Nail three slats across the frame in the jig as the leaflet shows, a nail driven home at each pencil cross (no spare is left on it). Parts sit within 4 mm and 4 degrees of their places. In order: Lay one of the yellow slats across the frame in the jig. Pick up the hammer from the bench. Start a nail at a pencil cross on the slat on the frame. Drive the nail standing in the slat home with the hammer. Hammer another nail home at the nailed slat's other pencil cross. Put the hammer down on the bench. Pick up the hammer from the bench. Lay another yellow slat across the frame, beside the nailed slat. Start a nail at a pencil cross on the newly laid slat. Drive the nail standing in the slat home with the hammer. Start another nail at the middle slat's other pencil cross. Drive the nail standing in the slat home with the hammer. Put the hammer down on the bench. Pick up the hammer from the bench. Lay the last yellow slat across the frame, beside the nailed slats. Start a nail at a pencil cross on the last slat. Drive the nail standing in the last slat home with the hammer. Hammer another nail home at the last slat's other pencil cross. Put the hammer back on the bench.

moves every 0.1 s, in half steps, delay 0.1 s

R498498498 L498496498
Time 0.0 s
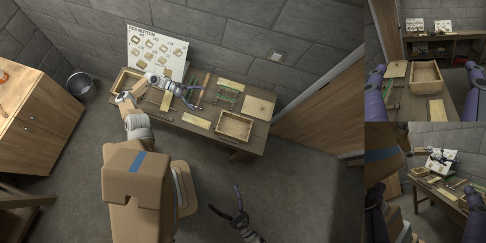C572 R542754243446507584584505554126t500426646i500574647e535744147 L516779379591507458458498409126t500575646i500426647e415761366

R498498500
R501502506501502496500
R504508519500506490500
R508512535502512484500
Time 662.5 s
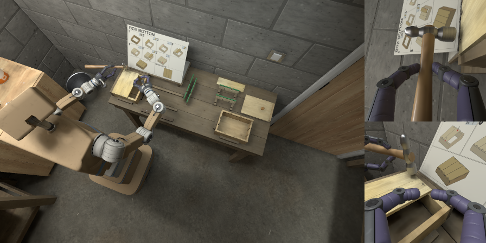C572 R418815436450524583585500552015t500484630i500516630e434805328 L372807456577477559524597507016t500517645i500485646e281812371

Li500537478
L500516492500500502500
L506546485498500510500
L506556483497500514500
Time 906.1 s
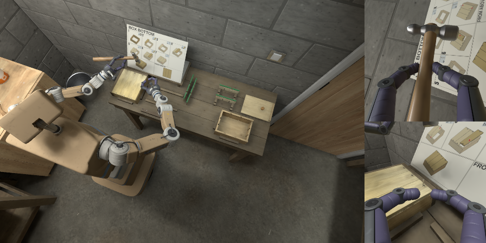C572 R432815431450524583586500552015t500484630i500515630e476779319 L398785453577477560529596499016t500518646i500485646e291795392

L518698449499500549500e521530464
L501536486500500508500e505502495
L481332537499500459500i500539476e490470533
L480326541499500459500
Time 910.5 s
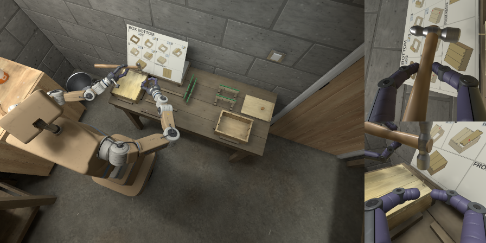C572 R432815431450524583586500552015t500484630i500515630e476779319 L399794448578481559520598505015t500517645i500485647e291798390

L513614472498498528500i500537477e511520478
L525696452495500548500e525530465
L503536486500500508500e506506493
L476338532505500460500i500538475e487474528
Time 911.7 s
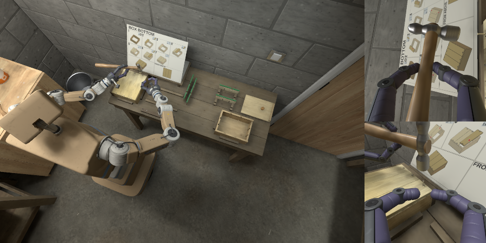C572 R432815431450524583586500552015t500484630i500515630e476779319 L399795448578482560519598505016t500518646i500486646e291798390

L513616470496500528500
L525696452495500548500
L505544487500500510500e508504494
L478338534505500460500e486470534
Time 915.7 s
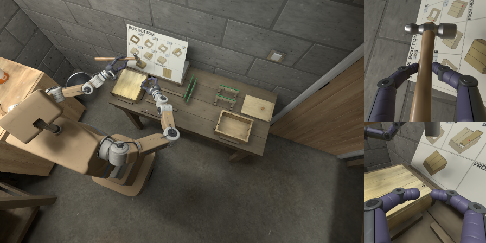C572 R432814432450524583586500552015t500484630i500515630e476779319 L399787455578482560526597495015t500517646i500485646e292795393

L516698448505500548500e524530467
L501540486502500511500e508506494
L485332538495500460500e489470530
L482326541495500458500e492466533
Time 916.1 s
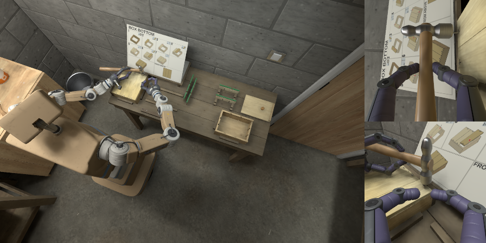C572 R432815431450524583586500552015t500484630i500515630e476779319 L400801451579491560514599497016t500517646i500485646e292796392

L490452508499500487500
L507618469504500528500
L516696448507500549500
L501536486502500509500e508506494
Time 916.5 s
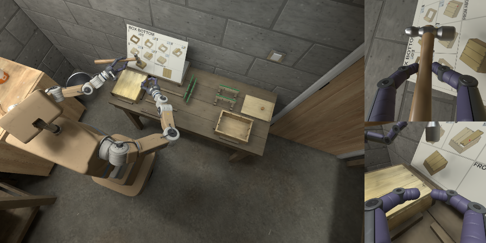C572 R431815431450524583586500552015t500484630i500515630e476779319 L400798453579489560517598496015t500517646i500485646e292796391

L483332537495500460500e488466536
L482330541495500460500
L492452508499500487500
L507616469504500528500
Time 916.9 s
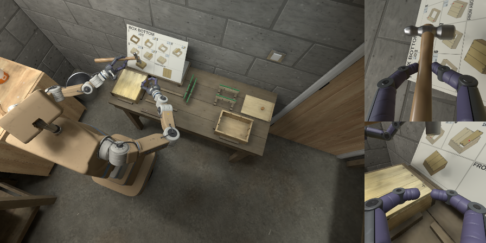C572 R431814432450524583586500552015t500484630i500515630e476779319 L399787455578483560525597495015t500517646i500485646e292794393

L516698446507500549500e523534462
L502544484502500511500e508506494
L483330539495500458500e489468532
L482326541495500458500
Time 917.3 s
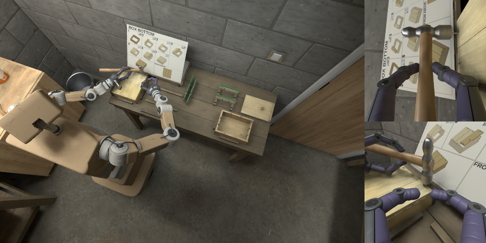C572 R432815431450524583586500552015t500484630i500515630e476779319 L400801452579491561514599496016t500517645i500484647e292796392

L492452506500500490500
L508618467503500530500
L514698448505500548500e523534462
L501538486502500509500e507506495
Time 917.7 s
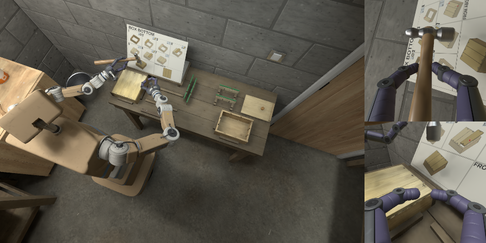C572 R431815431450524583586500552015t500484630i500515630e476779319 L400798452579489561516599496015t500517646i500485646e292796391

L485336538497500460500e490470533
L482328541495500458500
L491446510499500485500
L507616469504500528500
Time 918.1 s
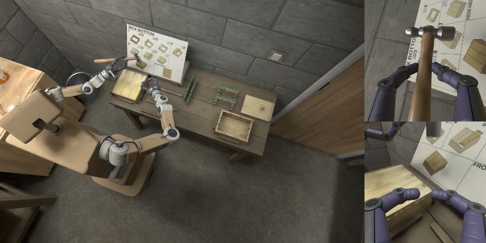C572 R431815432450524583586500552015t500484630i500515630e476779319 L399787455578482561526597495015t500517646i500485646e292795393

L514698448505500548500e523532464
L502542484502500511500
L485332538497500460500
L482324541495500458500
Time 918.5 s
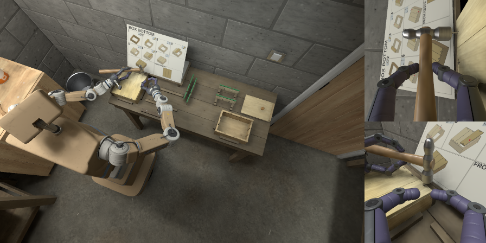C572 R432815431450524583586500552015t500484630i500515630e476779319 L401809449579495560509600497015t500517646i500485646e293798389

L489426514t500473486i500539475
hold
hold
hold
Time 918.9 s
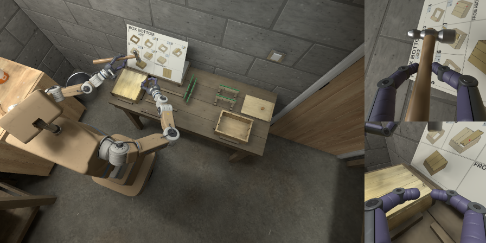C572 R431815431450524583586500552015t500484630i500515630e476779319 L399787455577483561526596495015t500516645i500485646e292795392

hold
hold
hold
hold
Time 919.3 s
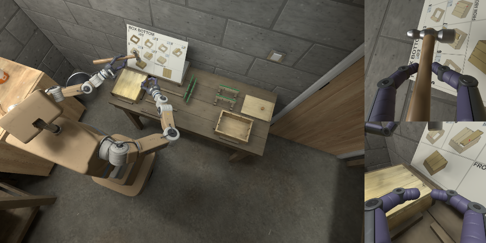C572 R431815431450524583586500552015t500484630i500515630e476779319 L399787455577482561526596495015t500516645i500485646e292795392

L492494473512498503500
L487494456521496507500e487506495
L489494467516498504500
hold
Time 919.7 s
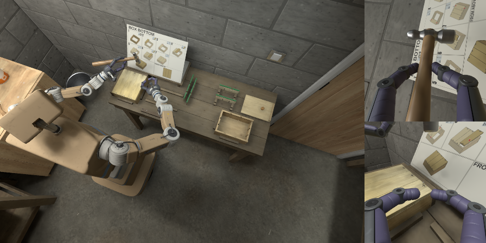C572 R432815431450524583586500552015t500484630i500515630e476779319 L397787450577480560523597502015t500516645i500484646e290796392

L498496498502500498500
hold
hold
hold
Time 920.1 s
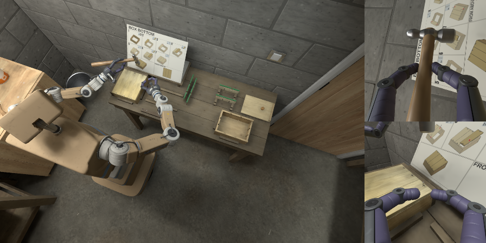C572 R432815431450524583586500552015t500484630i500515630e476779319 L397787449577479560522597506015t500516645i500485646e289796392

L501514494499500504500
L517622471495500530500
L527698455491500549500
L503538486498500510500e507504495
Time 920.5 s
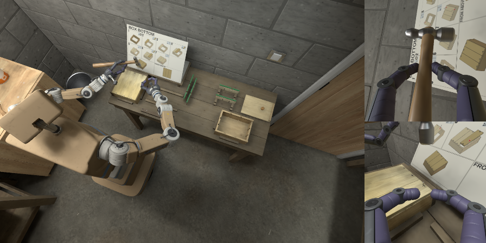C572 R431815431450524583586500552015t500484630i500515630e476779319 L399798447579487560513599504015t500517645i500485646e290798389

L476338532507500461500e484470535
L474334535507500461500i500537477e484470533
L488454506501502488500
L515616471496500528500
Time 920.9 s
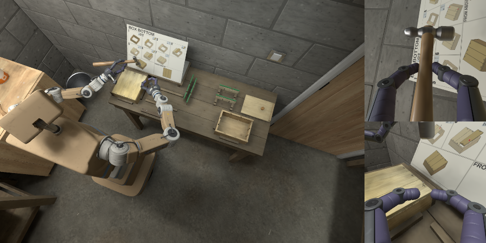C572 R431815431450524583586500552015t500484630i500515630e476779319 L397787449577480560521598505015t500517646i500486646e289796392

L529698453493500548500
L505542487498500510500e510504494
L474336533505500460500e482468535
L472332535507500461500
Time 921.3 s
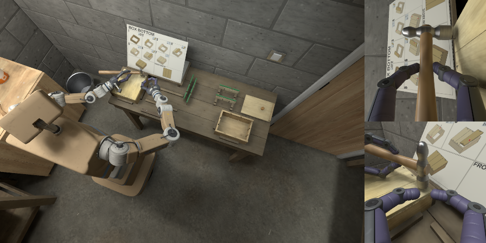C572 R432815431450524583586500552015t500484630i500515630e476779319 L401808444580494560505600502015t500518646i500486646e292800388

L488450508503500488500
L517616471496500528500
L529696453493500548500
L504542484498500510500e508504494
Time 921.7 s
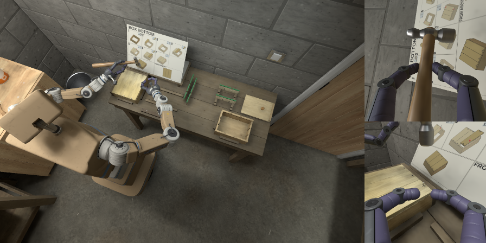C572 R431815431450524583586500552015t500484630i500515630e476779319 L399797447579488560513599504015t500517646i500485646e290798390

L474336531505500460500e482468535
L471326536507500459500
L490456508503502488500
L516616473496500528500
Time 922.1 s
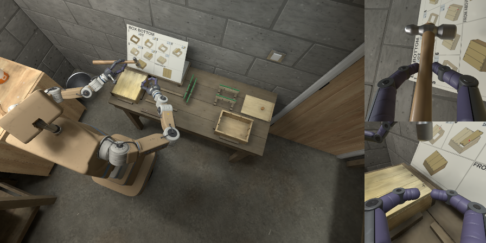C572 R431815432450524583586500552015t500484630i500515630e476779319 L397787449577480560521598505015t500517646i500486646e289796392

L529696453493500548500
L504546484498500510500e508506494
L474336531505500460500e482470535
L472330535507500461500
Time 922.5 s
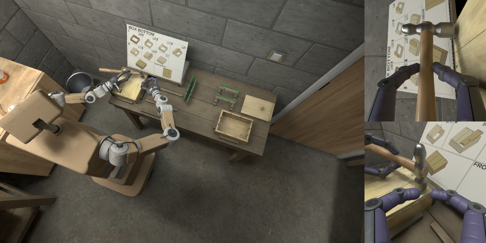C572 R432815431450524583586500552015t500484630i500515630e476779319 L400802446579490560510599503016t500518646i500485646e290797390

L488450508503500488500
L516616473496500528500
L529698453493500548500e533530464
L504542484498500510500e508504494
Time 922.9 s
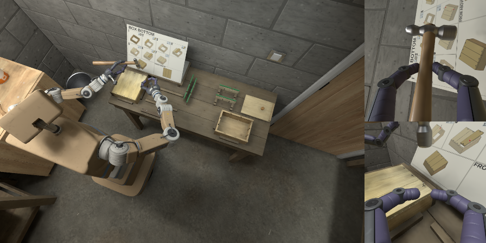C572 R431815431450524583586500552015t500484630i500515630e476779319 L399798447579488560512599504015t500518646i500486646e290798390

L474332533505500458500e481472530
L471326536507500459500
L485432511
L496488499501500496500
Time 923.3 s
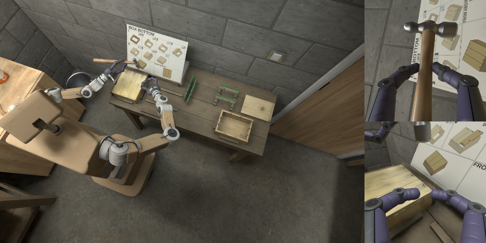C572 R431815431450524583586500552015t500484630i500515630e476779319 L397788449578480560521598505015t500518646i500486646e289796392

hold
hold
hold
L503494521491502494500
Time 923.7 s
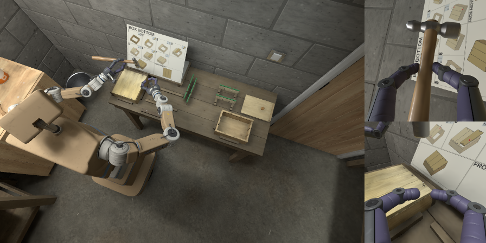C572 R432815431450524583586500552015t500484630i500515630e476779319 L397787449578479560522597505015t500518646i500485646e289796392

L508494539484502490500
L506494528488502491500
L500496508
hold
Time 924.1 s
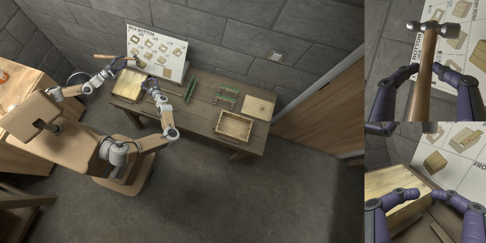C572 R432815432450524583586500552015t500484630i500515630e476779319 L399787455577481560526596498016t500518646i500485646e292795393

hold
hold
L499516494501500504500
L510624467503498531500
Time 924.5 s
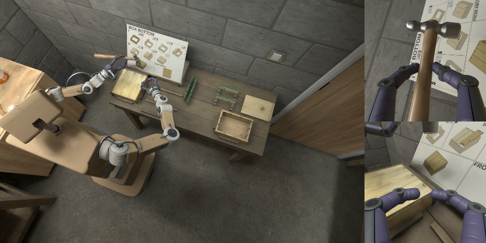C572 R432815431450524583586500552015t500484630i500515630e476779319 L399787454577480560526596497016t500518646i500485646e292795393

L516700448505500550500e525532463
L499536487502500509500e505502497
L483334537497500460500e486468534
L480326541495500458500
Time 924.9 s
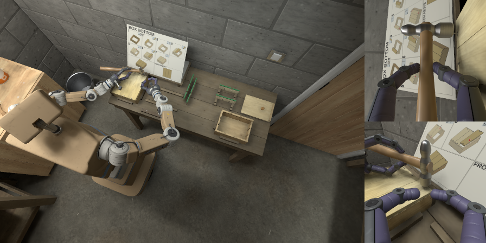C572 R432815431450524583586500552015t500484630i500515630e476779319 L401809449580493560509600500015t500518646i500486646e294798388

L492446508499500487500
L510618467502500529500
L516698448505500548500e525534463
L501544486502500509500e508506494
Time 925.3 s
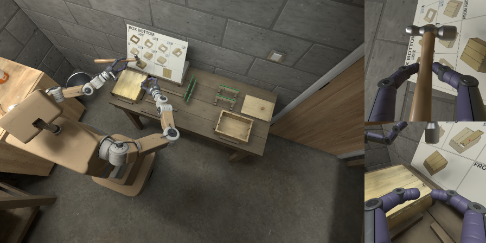C572 R431815431450524583586500552015t500484630i500515630e476779319 L400798452579488561516599498015t500518646i500486646e293796391

L483334537497500460500e489470532
L480328541495500460500e488466534
L490446510499500485500e500490510
L510618467504500528500e512522476
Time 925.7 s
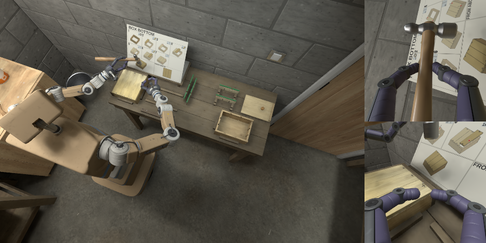C572 R432814432450524583586500552015t500484630i500515630e476779319 L399788455577482561525597497015t500518646i500486646e292794393

L518696447505500548500e525534461
L502544484502500511500
L483334537497500460500
L480326543495500458500
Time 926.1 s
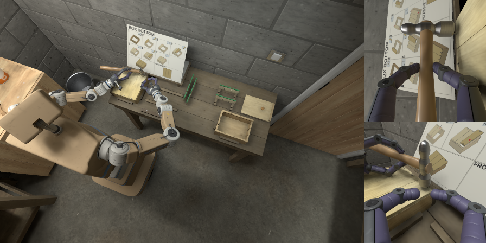C572 R432815431450524583586500552015t500484630i500515630e476779319 L401809449579494560508600499015t500518646i500486646e294799388

L490448510499502487500
L510618467503500530500e510516482
L516698448505500548500e526530465
L501536486500500508500e508506494
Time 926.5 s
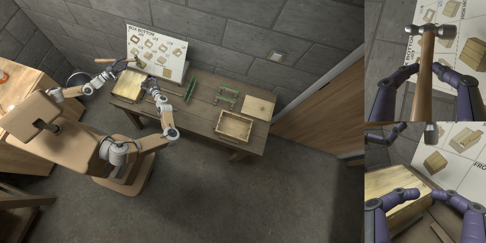C572 R431815431450524583586500552015t500484630i500515630e476779319 L400799452579489560515599498015t500518646i500486646e292797391

L484334535497500460500e489470532
L480328541497500458500
L491448510499500485500
L510620467502500529500
